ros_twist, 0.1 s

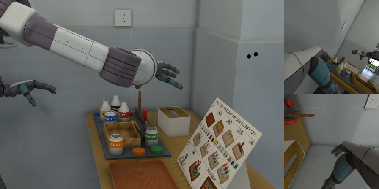R 812 -372 250, 76 -45 -47, 61 76 24, 119, tips 21 -14 152, 34 129 154, 9 130 154. L 373 115 140, 35 -85 -38, -92 -25 -29, 119, tips 21 14 152, 30 -130 154, 6 -130 154. Base. Camera -662 -1641 672, 68 69 -25, 72 -70 2

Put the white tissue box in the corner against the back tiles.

right_twist: {linear: {x: 0.019, y: -0.026, z: -0.089}, angular: {x: 1.24, y: 0.60, z: -0.86}}
right_gripper: {position: 0.119}
right_thumb: {thumb_x: 0.000, thumb_y: 0.000, thumb_z: 0.000}
right_index: {index_x: 0.000, index_y: 0.000, index_z: 0.000}
right_middle: {middle_x: 0.000, middle_y: 0.000, middle_z: 0.000}
left_twist: {linear: {x: 0.000, y: 0.000, z: 0.000}, angular: {x: 0.00, y: 0.00, z: 0.00}}
left_gripper: {position: 0.119}
left_thumb: {thumb_x: 0.000, thumb_y: 0.000, thumb_z: 0.000}
left_index: {index_x: 0.000, index_y: 0.000, index_z: 0.000}
left_middle: {middle_x: 0.000, middle_y: 0.000, middle_z: 0.000}
cmd_vel: {linear: {x: 0.000, y: 0.000}, angular: {z: 0.00}}
